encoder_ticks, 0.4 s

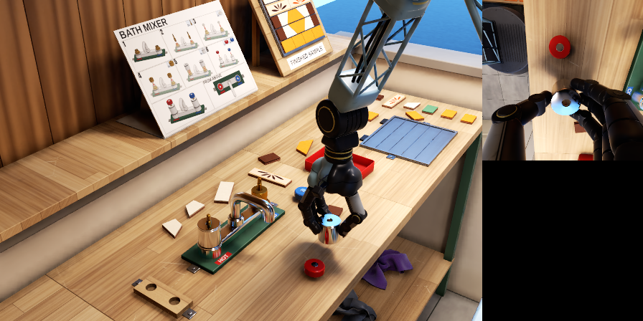R joints 10 27 -7 128 8 24 -23, 537 -139 82, 1 0 -100, 100 -2 1, 45, tips 0 -30 174, 30 22 176, 0 38 179, -30 22 176. Torso joints 574. Camera 111 793 820, 52 -70 -49, -81 -59 -2
2163,2357,1966,3510,2144,2327,1783,45,0,-30,174,30,22,176,0,38,179,-30,22,176,574

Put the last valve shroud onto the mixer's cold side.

2168,2351,1972,3505,2132,2339,1760,30,0,-13,169,30,18,175,0,12,173,-30,20,175,575
